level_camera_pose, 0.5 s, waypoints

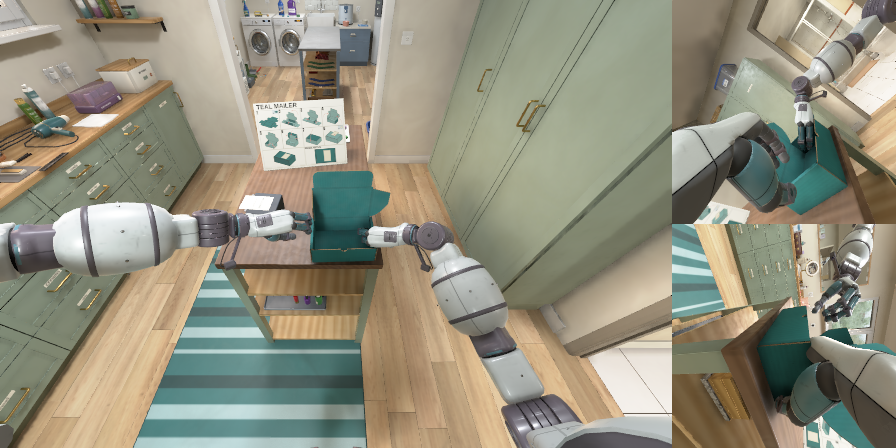R 131 673 576, -16 66 73, -99 -13 -10, 5, tips 22 48 151, 29 72 153, 6 74 154. L -116 575 501, 40 80 45, -86 50 -12, 35, tips 21 -30 153, 30 -85 155, 6 -85 154. Base. Head 0 47. Camera 1547, 0 73 68, 100 0 0
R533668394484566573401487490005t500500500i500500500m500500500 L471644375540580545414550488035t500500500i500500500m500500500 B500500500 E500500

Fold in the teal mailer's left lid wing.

R533672395485563576401488490000t501510497i500491497m500495498 L477645376522576561403524505033t500499500i500501500m500501500
